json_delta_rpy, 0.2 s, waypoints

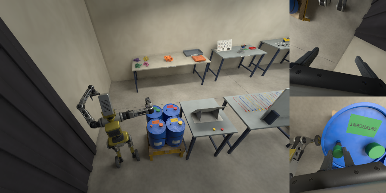R 254 -561 71, -9 -1 -100, 19 -98 0, 29. L 470 169 386, 0 0 -100, 0 100 0, 110. Base. Camera -1030 -229 1532, 73 -16 -66, -29 -95 -9

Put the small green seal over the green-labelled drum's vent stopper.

{"right": {"position": {"x": 1.2, "y": -2.6, "z": -14.0}, "rotation": {"roll": 0.0, "pitch": 0.0, "yaw": 0.6}, "grip": 0.14}, "left": {"position": {"x": 0.3, "y": -0.2, "z": 0.4}}, "base": {"forward": 0.4, "left": -0.1, "turn_left": 0.0}}
